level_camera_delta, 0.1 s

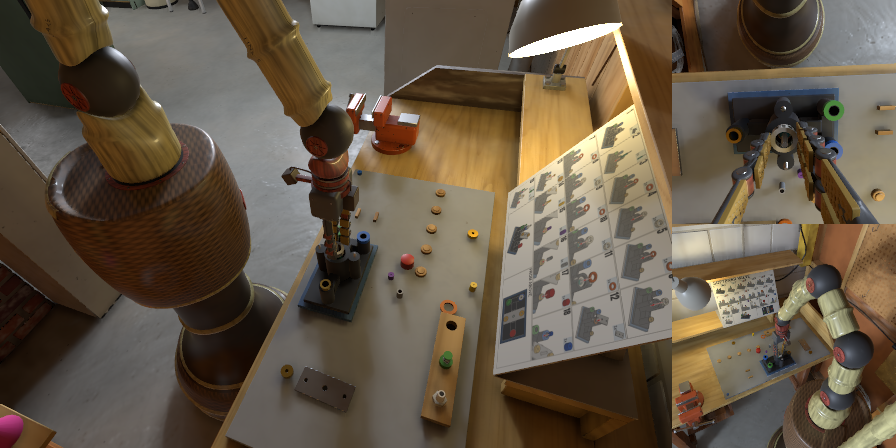R -49 601 486, -3 100 1, 34 0 94, 33. Base. Camera 1522, -6 74 67, 100 8 0

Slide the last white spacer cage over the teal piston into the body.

R502508500500500499491 B500500500
